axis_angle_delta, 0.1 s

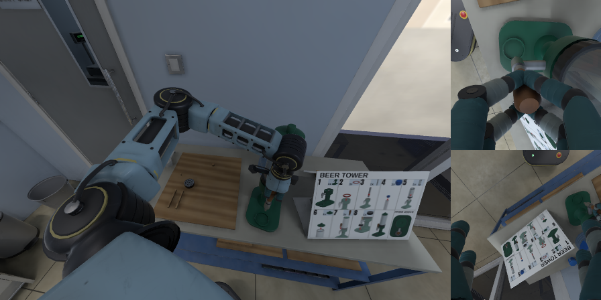R 364 -191 613, 0 0 -100, 0 100 0, 112, tips 19 -66 131, 19 66 131, -19 66 131, -19 -66 131. L 441 123 244, 15 5 -99, 92 37 15, 0, tips 19 3 130, 19 -6 131, -19 -4 130, -19 5 130. Base. Head 41 42. Camera 116 55 707, 55 49 -68, 66 -75 0

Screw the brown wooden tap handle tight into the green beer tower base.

right position: 0.0 0.0 0.0
left position: 0.0 0.0 -0.1; rotation: 0.15 0.05 -0.99 35.9; thumb: -0.1 -2.2 -1.5; index: 0.0 3.5 -2.6; middle: 0.0 3.2 -2.4; ring: 0.0 -3.2 -2.3
base: 0.0 0.0 0.0
head: -0.1 0.0
